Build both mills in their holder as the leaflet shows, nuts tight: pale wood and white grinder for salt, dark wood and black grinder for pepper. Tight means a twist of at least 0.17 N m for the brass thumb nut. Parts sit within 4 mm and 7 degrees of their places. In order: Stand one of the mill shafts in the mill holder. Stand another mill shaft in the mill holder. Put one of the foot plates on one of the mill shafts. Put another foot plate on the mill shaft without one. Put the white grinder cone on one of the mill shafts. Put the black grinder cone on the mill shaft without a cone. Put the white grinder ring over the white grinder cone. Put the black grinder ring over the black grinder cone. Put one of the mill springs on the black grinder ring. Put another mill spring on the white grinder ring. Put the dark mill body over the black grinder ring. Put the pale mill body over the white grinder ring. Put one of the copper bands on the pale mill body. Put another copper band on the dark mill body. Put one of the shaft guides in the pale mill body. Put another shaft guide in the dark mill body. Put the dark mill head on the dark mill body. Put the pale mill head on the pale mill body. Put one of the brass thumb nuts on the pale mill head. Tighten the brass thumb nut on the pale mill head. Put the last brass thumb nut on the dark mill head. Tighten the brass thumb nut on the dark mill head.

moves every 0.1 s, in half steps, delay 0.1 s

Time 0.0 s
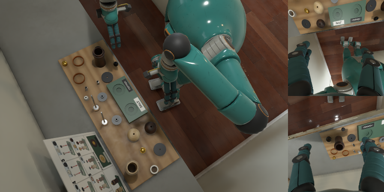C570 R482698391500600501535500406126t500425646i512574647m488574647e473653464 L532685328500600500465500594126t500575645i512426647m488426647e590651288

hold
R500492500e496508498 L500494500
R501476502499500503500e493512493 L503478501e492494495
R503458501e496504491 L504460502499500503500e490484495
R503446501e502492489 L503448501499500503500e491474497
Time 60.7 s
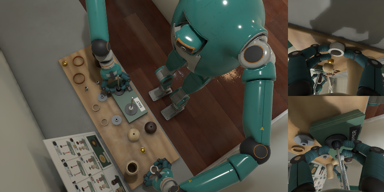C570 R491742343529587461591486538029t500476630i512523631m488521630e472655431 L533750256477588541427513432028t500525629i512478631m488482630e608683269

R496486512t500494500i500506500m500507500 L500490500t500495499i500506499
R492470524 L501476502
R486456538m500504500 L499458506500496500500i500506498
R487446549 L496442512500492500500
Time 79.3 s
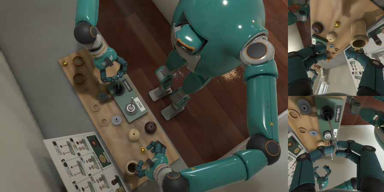C570 R493709343546586477572480566003t500488629i512510631m488505629e474645429 L521714267474587542441520422042t500531630i512471631m488471630e605666268

R500574500e495538492
R500574500e496538493
R500576500e495540492
R499558498e497532492
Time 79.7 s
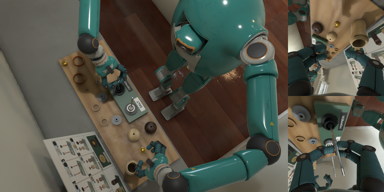C570 R493724343546586477572479567003t500488629i512510631m488505629e473652427 L521714267474587542441520422042t500531630i512471631m488471630e605666268

R500546500e499524496
R500530500
R500522500
R500512500
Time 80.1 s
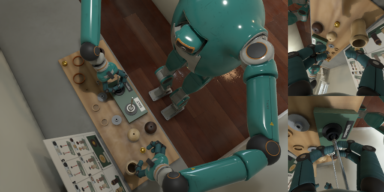C570 R493734343546586477572480567003t500488629i512510631m488505629e473657426 L521714267474587542441520422042t500531630i512471631m488471630e605666268

R500504500
hold
hold
Rt500502499i500497499 L484506513500502500500t500491500i500509500m500508501
R500502500t500501500i500499500 L465512527500504500500t500487500i500512500m500512501
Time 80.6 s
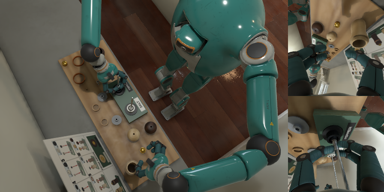C570 R493736343546586477572480567003t500488629i512510631m488505629e473658426 L520714267474587542441520422042t500530630i512471631m488471630e604666268

Rt500498500i500502500m500502500 L442518547500506500500i500512500m500512500
Rt500497500i500503500m500503500 L426522562500508500500t500502499i500500499m500500499
Rt500496499i500504499m500505500 L422524575500508500500t500501498i500501498m500501498
R497500502t500492500i500508500m500511501 L426524577500508500500t500501500i500503500m500502500
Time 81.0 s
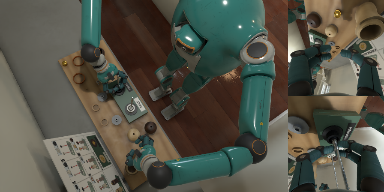C570 R493736343546586477572480566006t500486629i512512631m488507629e473659426 L509718276476587544438521425021t500520630i512482631m488482631e595669270

R490494511t500486501i500515500m500519502 L428526580500508500500t500497500
R482490524t500482504i500521505m500525507 L432528582500508500500i500500501m500500501
R473486539t500482510i500518509m500520510 L437526586498508501500t500497499i500501499m500501499
R467482548501498502500t500486510m500513508e492482543 L439526590498508501500t500497500i500501500m500501500
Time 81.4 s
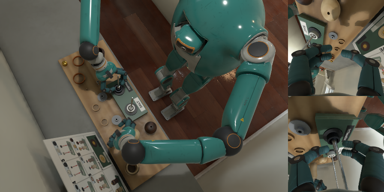C570 R491735345546586477572480566035t500473631i512525632m488524632e472658428 L493724293479587545433521429019t500520629i512483631m488483631e579673276

R465468552504492509500t500492506i500508505m500508505e498464537 L443526592500508500500t500499499i500502499m500502499
R467454552508484519500t500497502e502450529 L446528593500506500500t500497499i500504499m500504499
R469442551510480522500e507442526 L449524593t500501500i500500501m500499500
R473442554511480524500i500501501e507444526 L455530596t500498500i500501500m500501500
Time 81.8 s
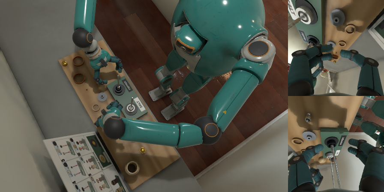C570 R482726358539590483568484571063t500459640i512539641m488539641e472648438 L479730316482587546429521433014t500517628i512485630m488485630e562678288

R471442555510480527500e511442531 L458524597t500500501i500498501m500499501
R470448560510480527500e512448537 L463528601i500499500
R468452564507480526500e513454546 L466524601
R467466570507480526500e512464552 L471524598
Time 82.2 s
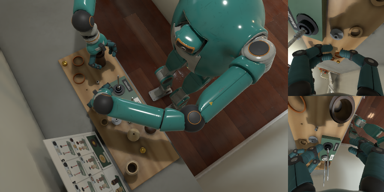C570 R475714370522597494559492580064t500459640i512540641m488539641e474636447 L470736338482587546429521433015t500517629i512484630m488484630e552680299

R466486572506482524500e511476553 L480520580
R467500567505482526500 L489512553
R476510551503486519500 L496504527
R486514530503492512500 L500502507
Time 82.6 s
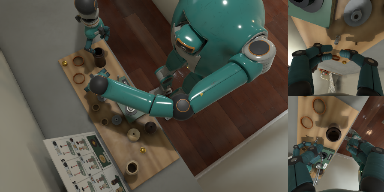C570 R468712386504600499548499588064t500459640i512540641m488539641e476633458 L466740353482587546429521433015t500517629i512484630m488484630e547682306

R493512514 L500502500500502500500
hold
R500500500500500500500
hold
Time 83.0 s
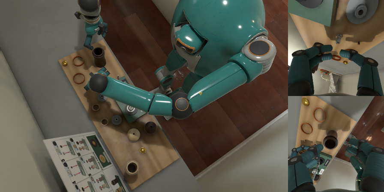C570 R466714389500600500546500589064t500459640i512540641m488539641e476633459 L466740353482587546428520433015t500517629i512484630m488484630e547682306

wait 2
L500518500
L501536502501500502500
L501540502
L500532500
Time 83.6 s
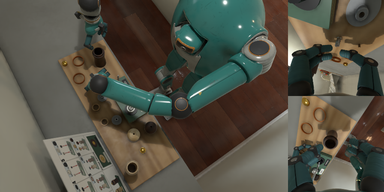C570 R466714388500600500546500589064t500459640i512540641m488539641e476633459 L466745353482587547428520434015t500517629i512484630m488484630e548685307

L500518500
L500506500
hold
hold
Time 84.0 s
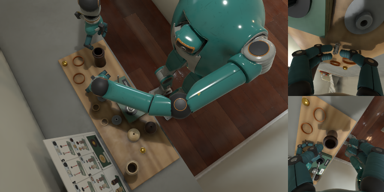C570 R466714388500600500546500589064t500459640i512540641m488539641e476633459 L466748353481587546428520434015t500517629i512484630m488484630e548687307

Lt500495500i500505500m500505500
hold
Lm500505500
Lt500497500i500505500m500505500
Lt500502500i500500501m500505500
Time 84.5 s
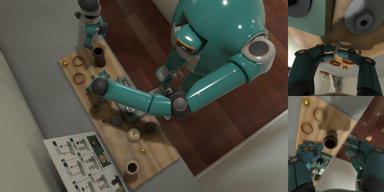C570 R466714388500600500546500589064t500459640i512540641m488539641e476633459 L466748353481587546428520434007t500513629i512488631m488489631e548687307

Li500499500m500505500
Lt500500499i500501500m500500499
Lt500497499i500503498m500500499
Lt500495498i500505498m500501499
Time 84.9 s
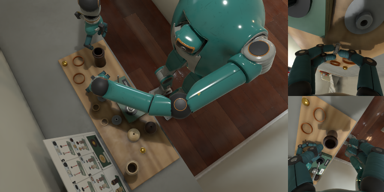C570 R466714388500600500546500589064t500459640i512540641m488539641e476633459 L466748353481587546428520434006t500514629i512489631m488493630e548687307

hold
Lm500502499
hold
hold
R501510487500510500500 L500492500
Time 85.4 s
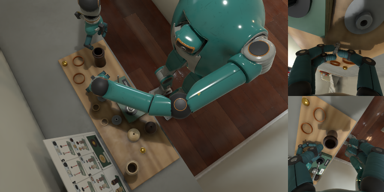C570 R466714388500600500546500589064t500459640i512540641m488539641e476633459 L466748353481587546428520434003t500512629i512489631m488494629e548687307

R504518473500520500500 L500484500
R505522471500522500500 L500478500
R504520473500520500500 L501476497
R504512483500514500500 L501468494
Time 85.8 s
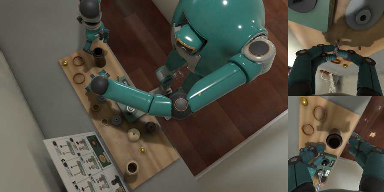C570 R467718383500600500559500581064t500459640i512540641m488539641e475635453 L466744353481587546428520434003t500512629i512489631m488495629e548684306

L501458487
L508442471502500499500
R500500500 L515428457502498499500
L522418445502492499500
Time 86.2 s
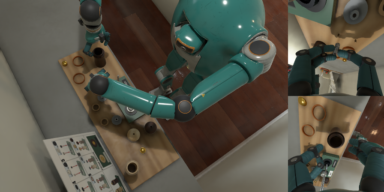C570 R467718382500600500561500579064t500459640i512540641m488539641e475635452 L467734349481586547429521433003t500512629i512489631m488495629e549680303

L528418441502484499500
L537420440503478498500
L544424440503474498500
L553430442503472498500
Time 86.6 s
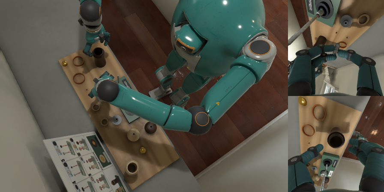C570 R467718382500600500561500579064t500459640i512540641m488539641e475635452 L475714334475586544440522423003t500512629i512489631m488495629e561669287

L564434444503472498500
L575446451503478498500
L584456457503484498500
L586470468
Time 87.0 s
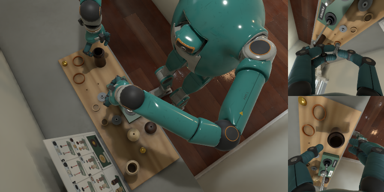C570 R467718382500600500561500579064t500459640i512540641m488539641e475635452 L489702324468585541454524414003t500512629i512489631m488495629e574664278

L580484479
L560494490
L538500497
L517502501
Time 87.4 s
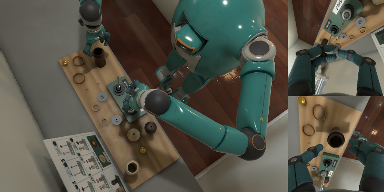C570 R467718382500600500561500579064t500459640i512540641m488539641e475635452 L505699321467585541456525414003t500512629i512489631m488495629e592660270

hold
hold
hold
hold
hold
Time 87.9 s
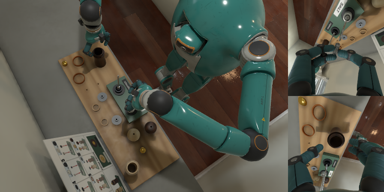C570 R467718382500600500561500579064t500459640i512540641m488539641e475635452 L505699321468585541456525414003t500512629i512489631m488495629e592660270

hold
R500514500e499500496 L499508498499500503500
R501530502e497506492 L497516499499500506500
R501544502e493518490 L497518499
R500550500e492522488 L500516500
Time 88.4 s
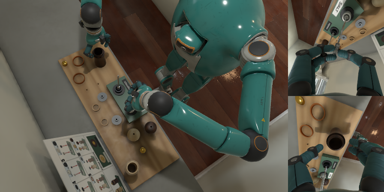C570 R467723382500600500561500579064t500459640i512540641m488539641e475636451 L505701321466585541455524414003t500512629i512489631m488495629e593661270

R500548500 L500520500
R500540500 L500528500
R500530500 L500540500
R500522500 L500554500
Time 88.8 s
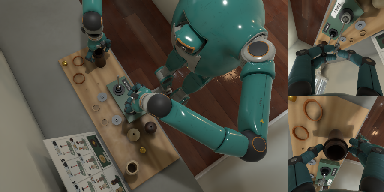C570 R467732382500600500561500579064t500459640i512540641m488539641e473640449 L505707321466585541455523414003t500512629i512489631m488495629e593664270

L500568500498498501500
L500574500
R500500500 L500576500
L500574500
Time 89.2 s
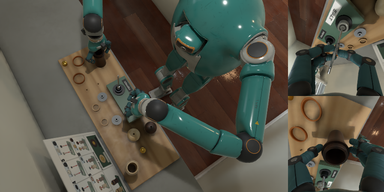C570 R467734382500600500561500579064t500459640i512540641m488539641e473642448 L505722321465585540455523413003t500512629i512489631m488495629e594670270

L500562500
L500546500
L502532499e501508502
L502522499
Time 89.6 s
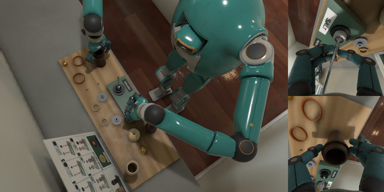C570 R467735382500600500561500579064t500459640i512540641m488539641e473642448 L505734321465585540455523413003t500512629i512489631m488495629e594677270

L500510500
hold
hold
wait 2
Rt500502498i500496495m500496495 L499500498i500503499
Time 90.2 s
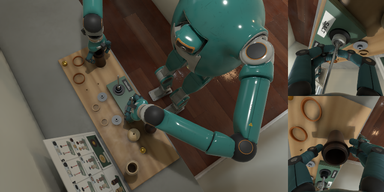C570 R467735382500600500561500579064t500459640i512540641m488539641e473642448 L505736321465585540455523413003t500512629i512489631m488495629e594677271

Rt500505493i500495493m500495493 L499502498t500499500i500501500
Ri500495493m500496493 L500502500t500501500i500499500m500499500
Ri500496493m500496494 Lt500503500i500498500m500498500
Rt500501498i500496495m500496496 Lt500504500i500497500m500496500
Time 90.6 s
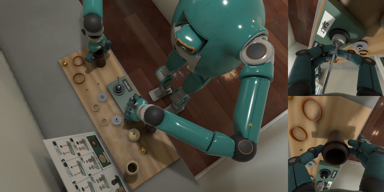C570 R467735382500600500561500579054t500464635i512535635m488534634e473642448 L505736321465585540455523413003t500512629i512489631m488494629e594678271

Rt500501498i500496497m500495497 Lt500505500i500496500m500495500
Rt500502497i500495499m500496499 Lt500503500i500496499m500492501
Rt500502498i500495500m500495500 Lm500493501
Rt500500502i500499500m500499500
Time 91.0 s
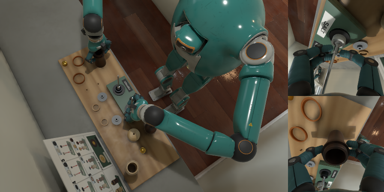C570 R467735382500600500561500579048t500465631i512530631m488529631e473642448 L505736321465585540455523413014t500517629i512484631m488488629e594678271

Rt500505502i500498499m500498499 Lm500497501
Rt500510499i500496498m500495498
Rt500513497i500493497m500493497
R500498500 L502500499t500504500i500496500m500495500
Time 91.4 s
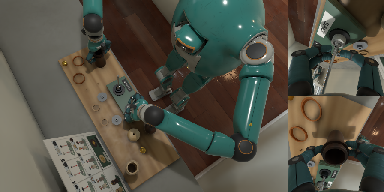C570 R467735382500600500561500579046t500466633i512529630m488529630e473642448 L505736321465585540455523413016t500517629i512483630m488484630e594678271

R500490500t500511494i500491497m500491497 L519494492t500512501i500488500m500487500
R500476500i500491498 L538488485t500517504i500480507m500480507
R506460494 L553482479499502498500t500518510i500484509m500484509
R511448483m500491498 L558476472498502497500t500514510
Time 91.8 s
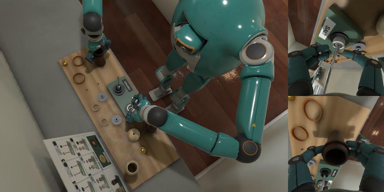C570 R467732382500600500561500579045t500467631i512529630m488528630e473641449 L509735319465585540456522413037t500527631i512473632m488473632e598676269

R518432469e511464481 L539460450490502492500i500493505m500493505
R528420458502500499500e514460470 L518444429484504487500i500496503
R532414450e516460463 L501438413480506484500
R533416445e518462457 L491444406479504483500
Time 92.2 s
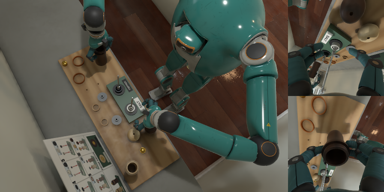C570 R471718376500600500561499579045t500467631i512529630m488528630e475634446 L518727308471589534455519413063t500541641i512461641m488461641e606668268

R535418444e520464454 L486454402479502483500
R537420443502500499500e522466450 L482466399479502483500
R537418440 L477474395477502484500
R541424438 L476490394476502482500
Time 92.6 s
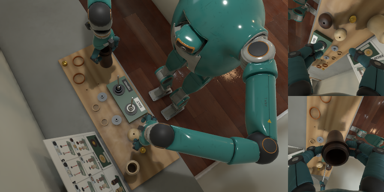C570 R479699364500600501561499579045t500467631i512529630m488528630e480626436 L516716286483596521455511412064t500541641i512460641m488460641e599661269

R540430436 L474502395476502482500
R539440439e531478442 L475512399477502484500
R534464447501500497500e527486446 L481520419481500486500
R526490459e519496459 L487518447485500491500
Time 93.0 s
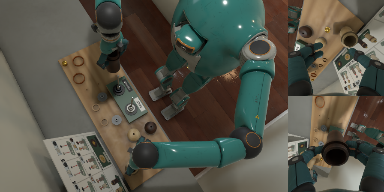C570 R488684350501600502561498579045t500467631i512529630m488528630e486620424 L511716263497600506454504411064t500541641i512460641m488460641e586660272

R515514479 L493516474
R506516491
R502514499 L500502500
R500506500
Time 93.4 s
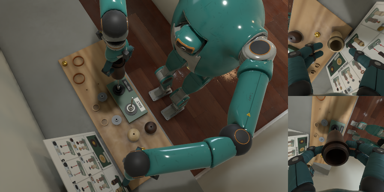C570 R492685344502600502561497579045t500467631i512529630m488528630e488621418 L510718256501600500454500411064t500541641i512460641m488460641e581661274

hold
hold
hold
R500510500 L500516500
R499526498 L499532498
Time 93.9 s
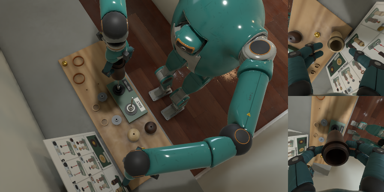C570 R492686344502600502561498579045t500467631i512529630m488528630e488621418 L510720256500600499454499411064t500541641i512460641m488460641e581661274

R498552497503500501500 L499546498
R499570498e491526487 L497550499
R502584499502500499500e490532488 L498550501
R500590500e487538487 L500538500
